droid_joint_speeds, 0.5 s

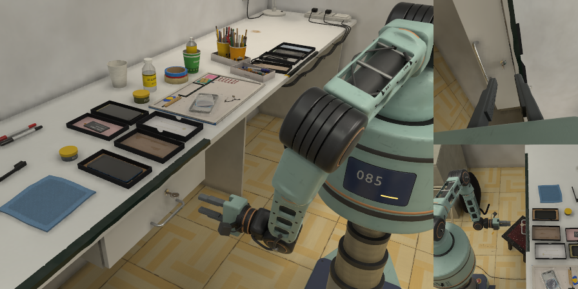R joints 10 95 -16 108 -105 78 -63, 302 -392 807, 1 -100 -2, -3 -2 100, 30. Torso joints 264. Camera 981 45 1444, -75 -43 -50, -50 87 1

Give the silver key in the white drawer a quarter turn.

[0.07, 0.03, -0.06, -0.06, -0.07, -0.02, -0.03, 0.63, -0.005]
